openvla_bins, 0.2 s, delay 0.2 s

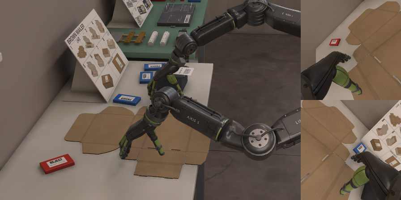R 63 -19 1965, 16 88 44, -98 10 16, 96, tips 15 -12 123, 21 106 124, 4 106 125, -13 107 122, -28 104 102. L -21 165 1599, 16 89 44, 95 -1 -31, 96, tips 15 12 123, 21 -106 124, 4 -106 125, -13 -107 122, -28 -104 102. Base. Camera 1724, -4 -89 -45

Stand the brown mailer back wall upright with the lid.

129 135 131 128 128 128 255 128 128 128 128 128 128 128 128 128 128 128 128 128 128 128 129 135 131 128 128 128 255 128 128 128 128 128 128 128 128 128 128 128 128 128 128 128 128 128 128
